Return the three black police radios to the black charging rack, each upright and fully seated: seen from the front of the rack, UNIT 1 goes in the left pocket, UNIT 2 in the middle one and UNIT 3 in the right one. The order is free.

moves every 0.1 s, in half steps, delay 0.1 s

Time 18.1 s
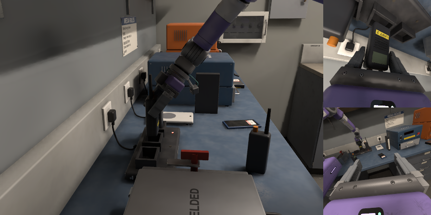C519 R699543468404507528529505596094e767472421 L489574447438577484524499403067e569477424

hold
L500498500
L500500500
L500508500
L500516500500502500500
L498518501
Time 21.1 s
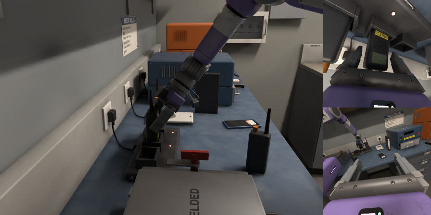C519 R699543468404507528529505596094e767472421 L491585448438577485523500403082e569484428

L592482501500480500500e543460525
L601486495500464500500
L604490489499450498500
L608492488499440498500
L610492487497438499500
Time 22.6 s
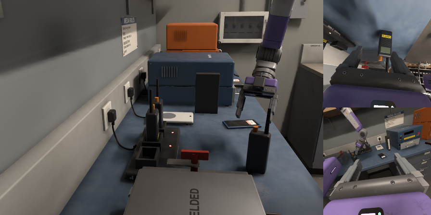C519 R699543468404507528529505596094e767472421 L572579439467577445586500449082e594466439

L525504493
L508502499
hold
hold
L489518481500498500500
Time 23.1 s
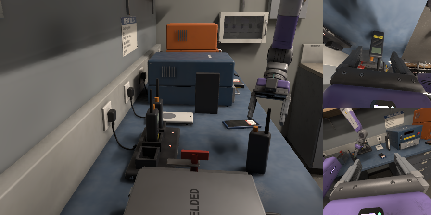C519 R699543468404507528529505596094e767472422 L578579437467577445586500449082e596465441

L478536459
L471544447500498500500
L470542446
L474536450
L477528458
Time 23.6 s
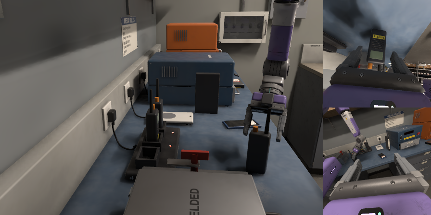C519 R699543468404507528529505596094e767472422 L572589426468577444587499450082e593470442

L481518467501498502500
L485510476
L492506486500500500500
L498502496
hold
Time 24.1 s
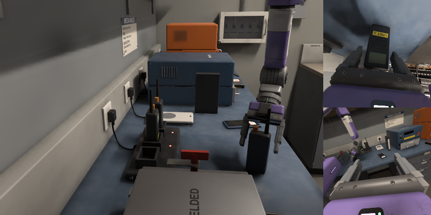C519 R699543468404507528529505596094e767472422 L568593419468577444587500451082e590473442

hold
hold
L500500500500500500462
hold
hold
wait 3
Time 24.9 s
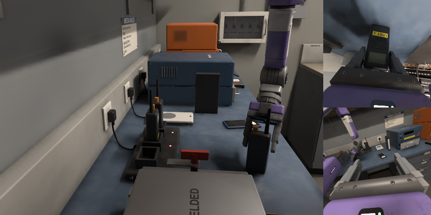C519 R700543468404507528529505596094e767472422 L568593419468577444587500451060e590473442

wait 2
L498498501
L487484499500502500500
L470468500500508500500
L441460500500518500500
L416460497498528501500
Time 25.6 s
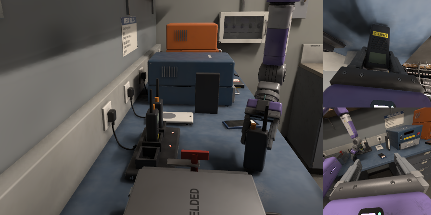C519 R699543468404507528529505596094e767472422 L565590419467577445586500448060e589470440

L408464499499534503500
L411470502501538502500
L417476504500538500500
L421478504500538500500
L424480505500538500500
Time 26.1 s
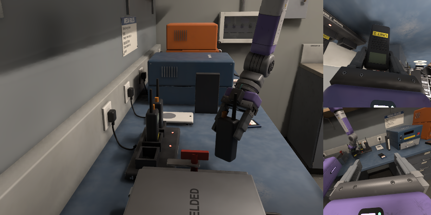C519 R699543468404507528529505596094e767472422 L541581419451577458565500424060e586464432

L424480505500536500500
L425480504501536502500
L426480506501538502500
L426482506500538500500
L423484508500536500500
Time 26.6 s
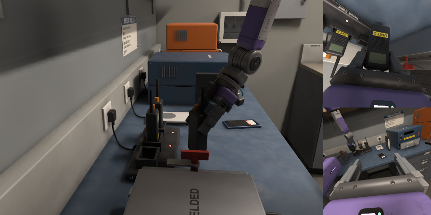C519 R699543468404507528529505596094e767472422 L521576420440577478535500406060e582461425

L420486507501536502500
L417486506501538502500
L415488504500536500500
L417492504500532500500
L432500504500524500500
